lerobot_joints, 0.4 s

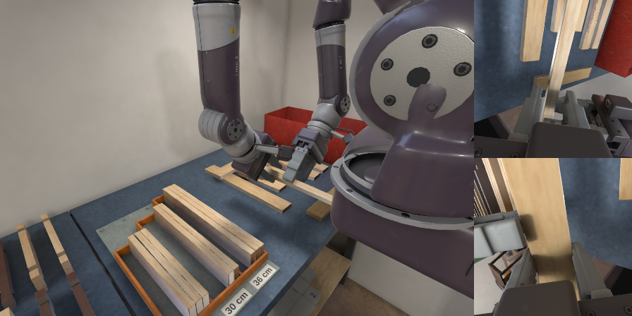R joints -6 35 39 118 108 48 -107, 293 -5 143, 1 71 -71, 1 -71 -71, 46. L joints -2 30 40 109 92 45 -90, 339 23 162, 0 -71 -71, 0 -71 71, 28. Torso joints 859. Base. Camera 31 448 456, 64 -63 -44, -71 -71 -2
{"right_j1.pos": -6.4, "right_j2.pos": 35.0, "right_j3.pos": 38.6, "right_j4.pos": 118.4, "right_j5.pos": 108.4, "right_j6.pos": 47.7, "right_j7.pos": -107.1, "right_grip.pos": 49, "left_j1.pos": -1.7, "left_j2.pos": 29.6, "left_j3.pos": 40.4, "left_j4.pos": 109.5, "left_j5.pos": 91.6, "left_j6.pos": 45.0, "left_j7.pos": -89.7, "left_grip.pos": 30, "t1.pos": 858.7, "forward.pos": 0.0, "left.pos": 0.0, "turn_left.pos": 0.0}

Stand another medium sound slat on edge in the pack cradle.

{"right_j1.pos": -6.4, "right_j2.pos": 35.1, "right_j3.pos": 38.6, "right_j4.pos": 118.4, "right_j5.pos": 108.3, "right_j6.pos": 47.7, "right_j7.pos": -107.2, "right_grip.pos": 39, "left_j1.pos": -2.2, "left_j2.pos": 29.9, "left_j3.pos": 40.9, "left_j4.pos": 109.0, "left_j5.pos": 92.5, "left_j6.pos": 45.0, "left_j7.pos": -90.3, "left_grip.pos": 30, "t1.pos": 858.7, "forward.pos": 0.0, "left.pos": 0.0, "turn_left.pos": 0.0}
